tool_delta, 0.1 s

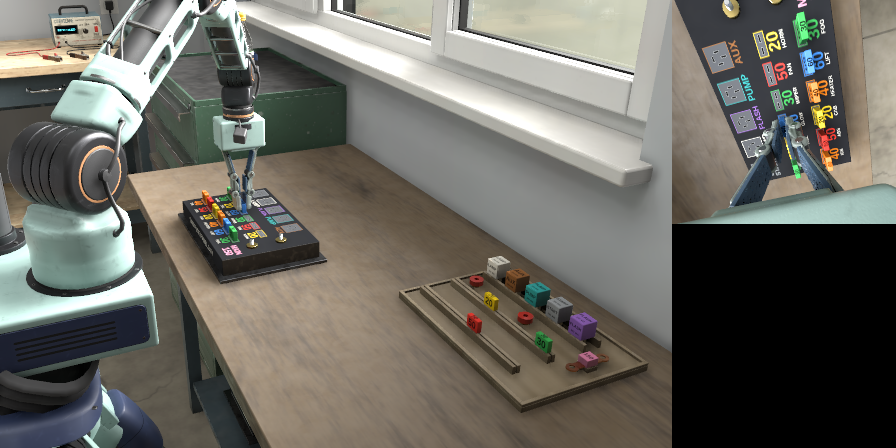R -201 573 1388, -1 100 -2, -91 -2 -42, 8. Base. Camera 645, 0 41 91, 100 0 0

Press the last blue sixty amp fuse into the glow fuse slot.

R500500499500500500513 B500500500
